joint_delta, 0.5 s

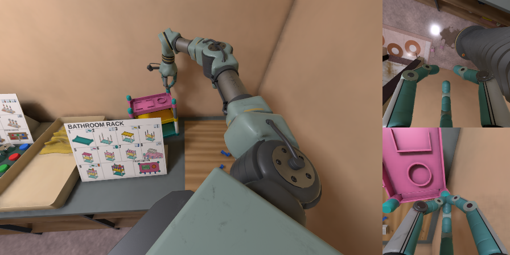R joints 103 47 -108 45 -105 93 -149, 633 -508 290, 20 -1 -98, 46 -88 11, 0, tips 0 -7 147, 8 3 148, -3 4 146. L joints 110 73 -80 136 -114 133 -72, 299 326 361, 0 0 -100, 0 -100 0, 34, tips 0 25 146, 21 -12 147, -21 -13 147. Torso joints 488. Base. Head -49 46. Camera 75 -60 675, 45 -53 -72, -76 -65 0

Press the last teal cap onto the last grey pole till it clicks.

R508501495506498512499500t500510495i485493491m510492494 L501501501501501501501500t500500500i500500500m500500500 B500500500 E500500
